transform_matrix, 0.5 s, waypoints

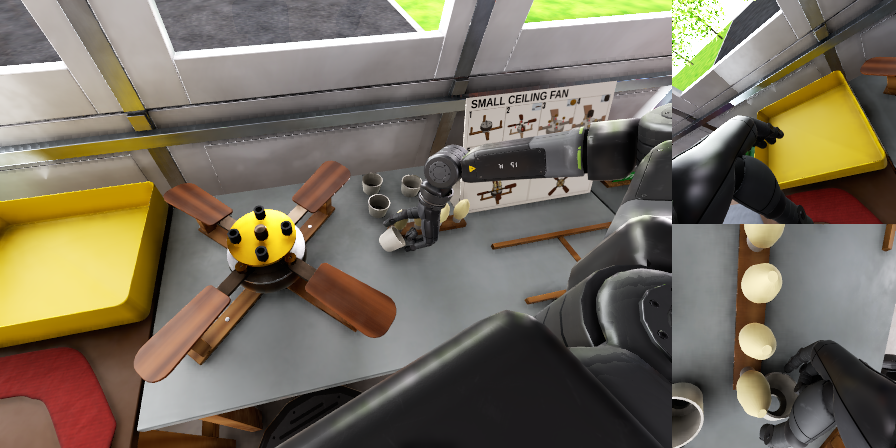R 359 -373 47, 40 55 -74, -67 -38 -64, 48, tips 15 4 124, 15 90 126, 6 44 74, -10 40 66, -21 39 60. L 446 350 326, 0 0 -100, -100 0 0, 96, tips 15 12 123, 21 -106 124, 4 -106 125, -13 -107 122, -28 -104 102. Base. Head -28 52. Camera 60 -35 642, 54 -29 -79, -47 -88 0
right matrix: 0.631 -0.667 0.397 0.359 -0.746 -0.381 0.546 -0.373 -0.213 -0.641 -0.738 0.047; gripper: 0.048; thumb: 0.015 0.004 0.124; index: 0.015 0.090 0.126; middle: 0.006 0.044 0.074; ring: -0.010 0.040 0.066; little: -0.021 0.039 0.060
left matrix: 0.000 -1.000 -0.001 0.446 -1.000 0.000 -0.001 0.350 0.001 0.001 -1.000 0.326; gripper: 0.096; thumb: 0.015 0.012 0.123; index: 0.021 -0.106 0.124; middle: 0.004 -0.106 0.125; ring: -0.013 -0.107 0.122; little: -0.028 -0.104 0.102
base: 0.000 0.000 0.000
head: -0.488 0.909

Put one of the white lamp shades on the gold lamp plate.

right matrix: 0.630 -0.667 0.397 0.360 -0.747 -0.380 0.546 -0.371 -0.213 -0.640 -0.738 0.041; gripper: 0.033; thumb: 0.015 0.015 0.124; index: 0.015 0.079 0.126
left matrix: 0.000 -1.000 -0.002 0.446 -1.000 0.000 -0.002 0.350 0.002 0.002 -1.000 0.325
head: -0.486 0.907
